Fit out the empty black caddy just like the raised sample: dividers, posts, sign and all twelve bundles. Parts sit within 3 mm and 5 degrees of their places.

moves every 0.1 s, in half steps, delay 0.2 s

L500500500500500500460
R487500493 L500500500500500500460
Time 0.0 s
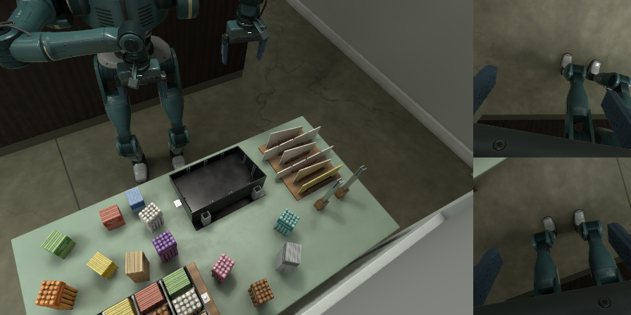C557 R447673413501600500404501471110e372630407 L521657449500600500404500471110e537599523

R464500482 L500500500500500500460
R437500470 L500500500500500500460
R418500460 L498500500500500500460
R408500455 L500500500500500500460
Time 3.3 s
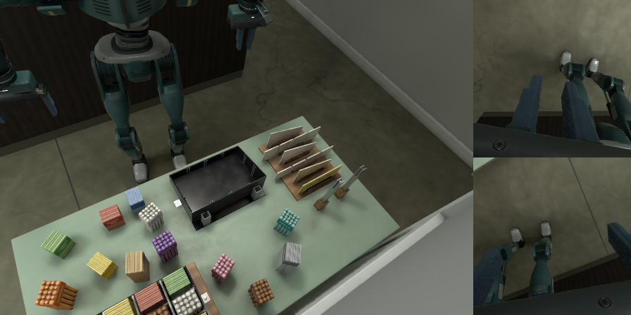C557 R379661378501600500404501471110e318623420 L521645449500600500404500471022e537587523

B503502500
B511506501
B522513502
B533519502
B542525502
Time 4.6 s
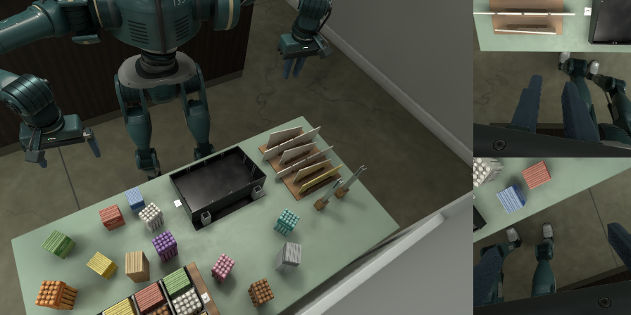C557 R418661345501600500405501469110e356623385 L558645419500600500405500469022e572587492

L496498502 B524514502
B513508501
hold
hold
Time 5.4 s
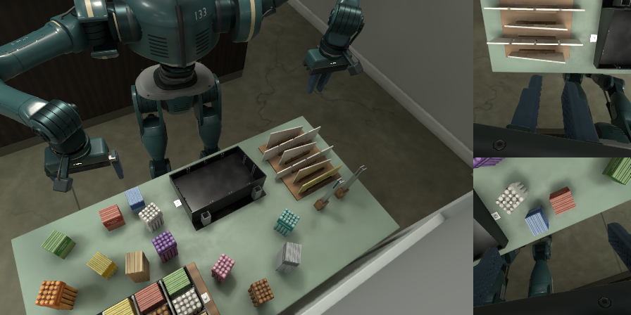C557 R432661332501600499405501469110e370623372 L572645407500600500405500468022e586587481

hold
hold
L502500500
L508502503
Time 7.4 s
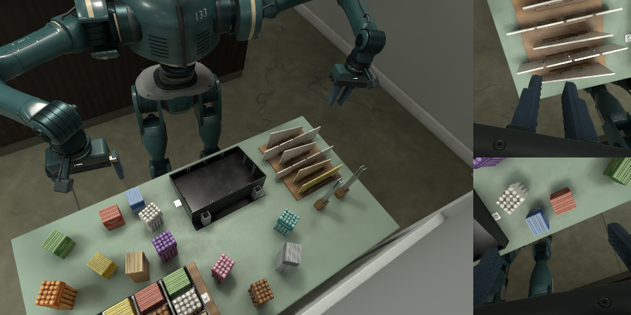C557 R432661332501600500405501469110e370623372 L600670419491599489401490492022e592612499

L490572481498536500500e514556479
L484568476498540500500e515548471
L480566476498542498500
L479560470498544496500
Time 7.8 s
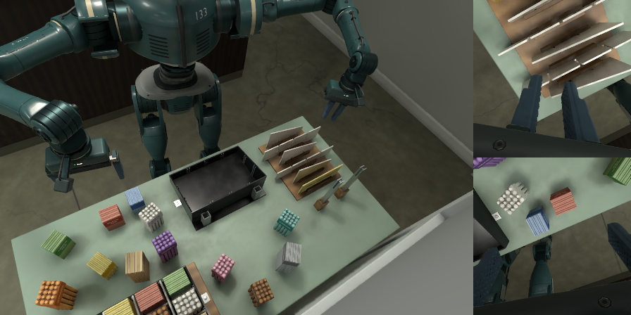C557 R432661332501600500405500469110e370623372 L599688415487599490403489522022e596627495

L477556470501544494500e510540461
L477548470501544492500e508526457
L481538468499544490500e509512455
L483534470499542490500e506508456
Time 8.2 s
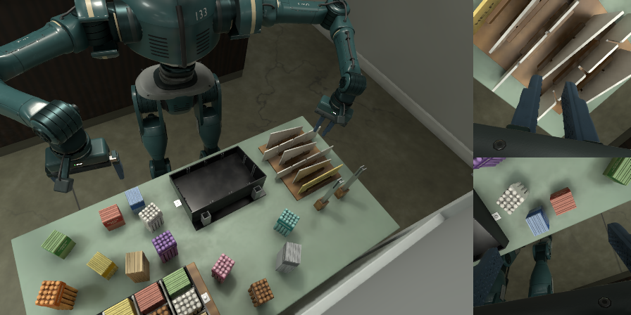C557 R432661332501600499405500469110e370623372 L594700409487599494415492551022e598635487

L487528473501538490500e506502460
L488524477503534490500e504500462
L492516479501530490500e501502466
L494514483501528492500e501500472
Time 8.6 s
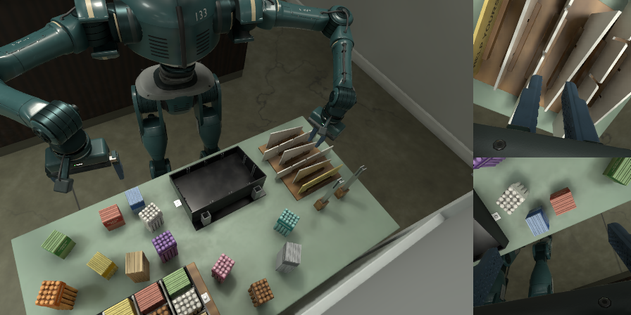C557 R432661332501600500405501469110e370623372 L591705403493600497430497572022e599636480

L497512488501524492500e500498476
L499508488501518492500e500498480
L499504492501512494500e500498484
L500502496500506498500e501496494
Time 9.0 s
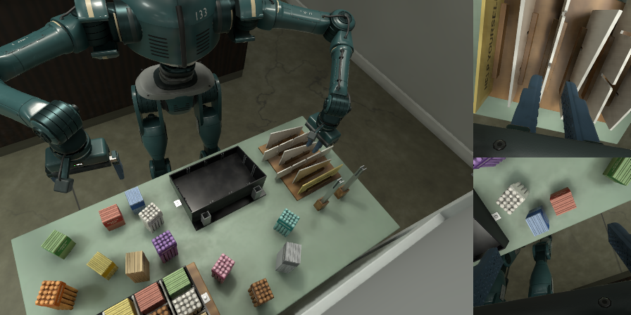C557 R432661332501600500405501469110e370623372 L590708400498600499445500584022e599636473

hold
L500500500500502500500
hold
hold
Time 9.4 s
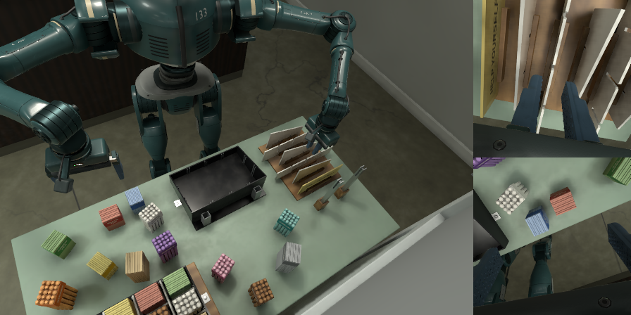C557 R432661332501600500405501469110e370623372 L590709399500600499449501586022e599635472

hold
L502522502500498500500
L504546504500496500500
L504562504500496498500
L504566502500496498500
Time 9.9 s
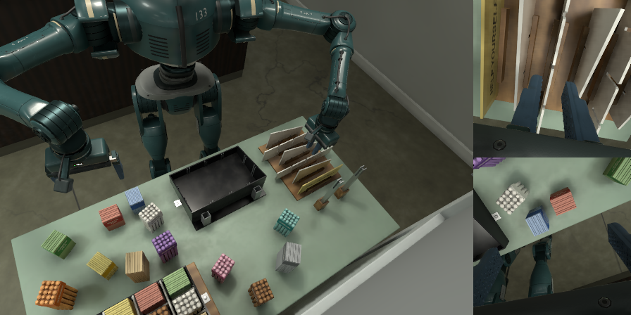C557 R432661332501600499405501469110e370623372 L590710399500600499449501586022e599635471

L502564502
L502556500
L500542500
L500532500
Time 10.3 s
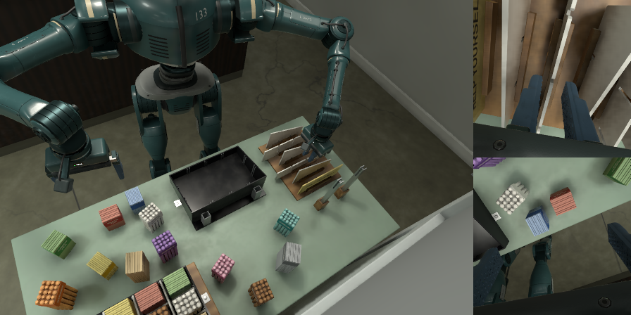C557 R432661332501600500405501469110e370623372 L591725400501600500447501585022e598640468

L500518500
hold
L500500500
L500500500500500500478
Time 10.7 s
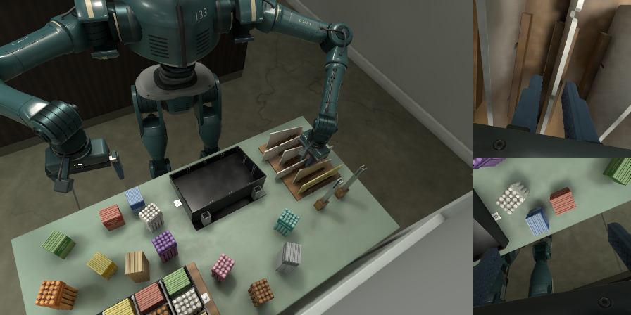C557 R432661332501600500405501469110e370623372 L591731400501600500447501585022e598642467

hold
hold
hold
hold
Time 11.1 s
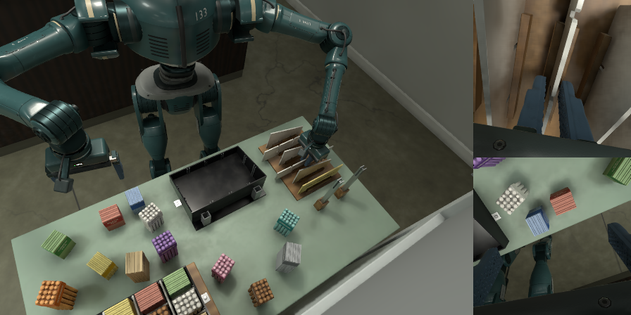C557 R432661332501600500405501469110e370623372 L591731400501600500447501585006e598642467

hold
L500498500
L500488500
L500476500
L500468500
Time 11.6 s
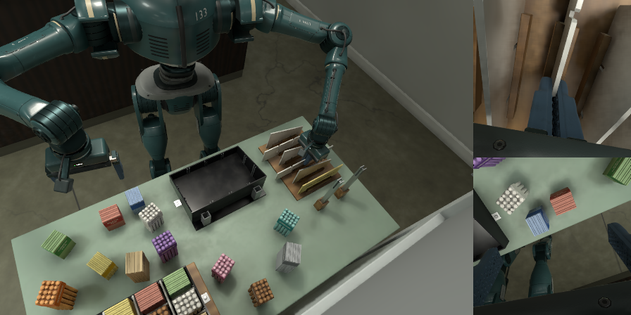C557 R432661332501600500405501469110e370623372 L591731400501600500447501585003e598642467

L500470500
L500480500
hold
hold
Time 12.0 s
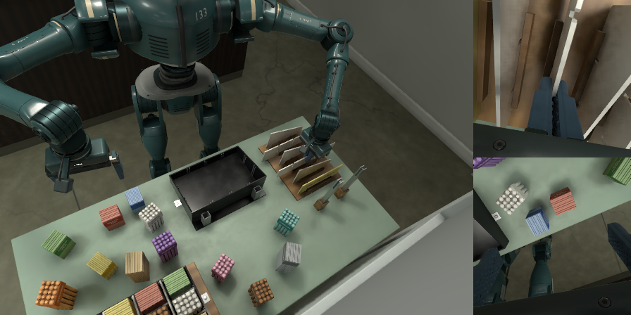C557 R432661332501600500405501469110e370623372 L591725400501600500447501585003e598640469

hold
L500472500
L498442498
L490418497
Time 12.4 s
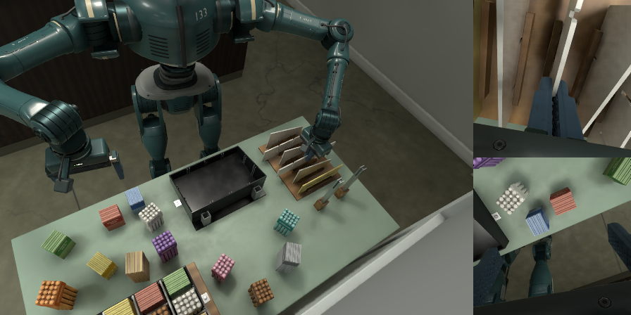C557 R432661332501600500405501469110e370623372 L591724400501600500447501585003e598640469

L472414495e503474508
L445428489e501482490
L417448482e499488468
L398474478e497500451
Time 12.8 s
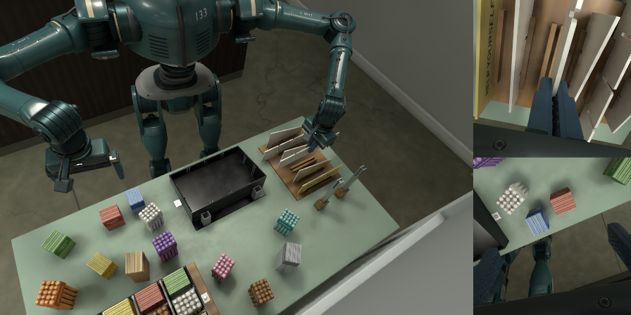C557 R432661332501600500405500469110e370623372 L585706398501600499447501585003e599635471

L394490477
L390498477502500502500
L390498477
L390498477
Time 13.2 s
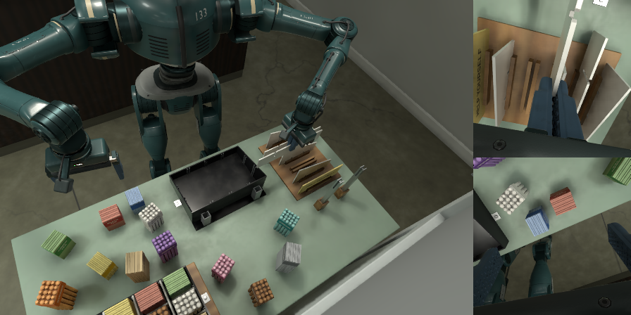C557 R432661332501600500405500469110e370623372 L563702393501600500447501585003e598636459

L390498477e472512417
L390498477e463508410
L390500477e455510409
L392498477e448512412
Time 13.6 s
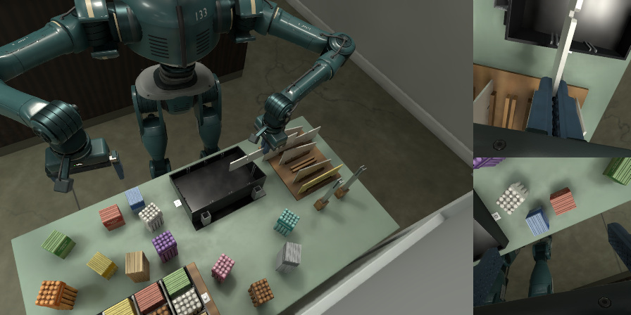C557 R432661332501600499405500469110e370623372 L542702389501600500447500585003e594638446

L390498477500502500500e438514412
L392502477e432510415
L398510478
L421532482
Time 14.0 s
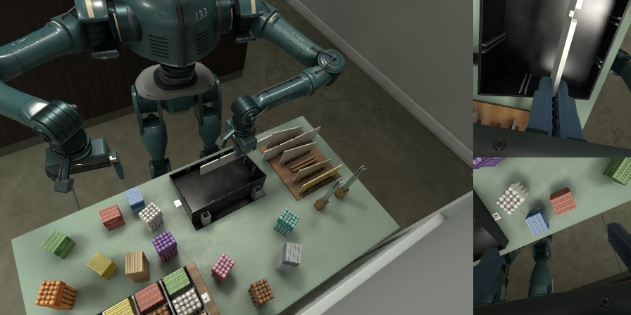C557 R432661332501600499405500469110e370623372 L519702384501600501447500585003e583641427

L445552489500500502500
L472554495
L490544497
L500526500
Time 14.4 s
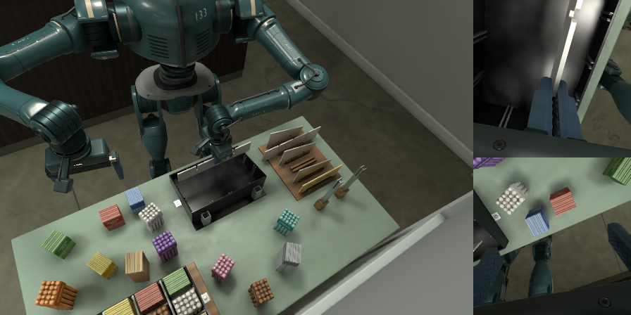C557 R432661332501600500405500469110e370623372 L504709380501600501447500585003e570645414

hold
hold
hold
L498508500
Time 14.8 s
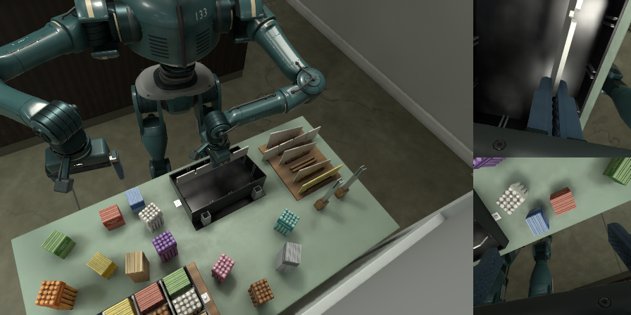C557 R432661332501600500405501469110e370623372 L503714380501600501447500585003e569649414

L496518500500502500500
L498524502
L500524502
L500530500
L500538500
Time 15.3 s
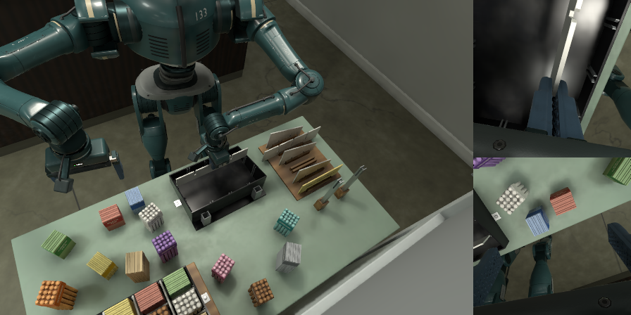C557 R432661332501600500405501469110e370623372 L503717380501600501448500585003e568650414

L500544500
L500546500
L500540500
L500528500
